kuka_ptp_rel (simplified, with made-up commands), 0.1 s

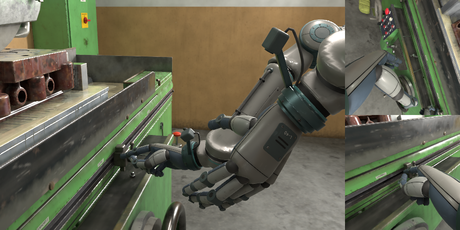R joints 94 -3 40 65 10 58 -8, 737 48 795, 64 51 -57, 69 -71 15, 0, tips 33 78 94, 29 117 113, 5 29 74, -8 26 69, -19 29 64. L joints 148 86 32 138 29 79 -22, 521 257 960, 79 -45 -41, -10 -76 64, 93, tips 15 10 122, 21 -103 119, 4 -105 123, -13 -106 119, -28 -102 98. Torso joints 740. Camera 421 694 1155, 31 -91 -28, -95 -32 1

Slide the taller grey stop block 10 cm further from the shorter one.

R: PTP_REL {A1 1.22, A2 0.83, A3 -0.12, A4 2.11, A5 -0.27, A6 0.63, A7 0.24}
L: PTP_REL {A1 -0.05, A2 -0.10, A3 -0.01, A4 -0.10, A5 0.07, A6 -0.12, A7 0.06}
